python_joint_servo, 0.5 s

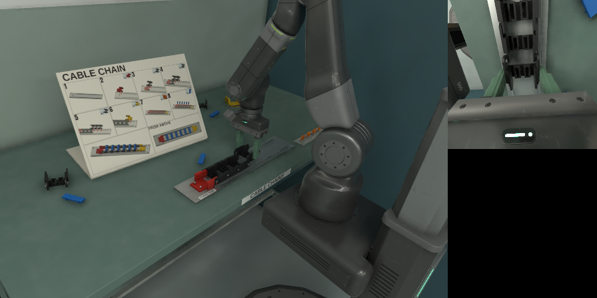R joints -14 29 122 1 32 -82, 352 10 46, -5 -1 -100, 99 10 -5, 56. Torso joints 478. Base. Camera -262 686 593, 63 -59 -52, -65 -76 8
arm.servo_j([-0.252, 0.508, 2.125, 0.016, 0.561, -1.428])
arm.gripper.move(0.056)
torso.move(0.478)
base.move(0.000, 0.000, 0.000)

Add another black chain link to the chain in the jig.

arm.servo_j([-0.252, 0.546, 2.130, 0.017, 0.519, -1.430])
arm.gripper.move(0.046)
